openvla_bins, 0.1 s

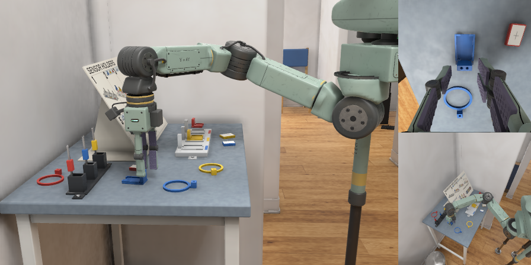R -130 78 967, 3 96 26, 21 -26 94, 42. Base. Camera 369, -2 -97 -26

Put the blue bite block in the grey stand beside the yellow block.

128 131 129 128 128 128 90 128 128 128
